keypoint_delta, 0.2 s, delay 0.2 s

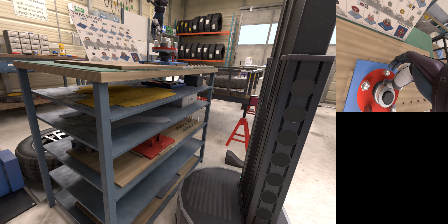R -68 -129 955, 17 93 -33, -43 37 82, 32, tips 13 17 104, 20 61 105, 5 61 105, -8 34 55, -18 33 50. Base. Camera 891, 2 30 95, 100 -5 0

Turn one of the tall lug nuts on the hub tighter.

R494490484540499523509502510t500500500i500500500m500500500r500500500l500500500 B500500500
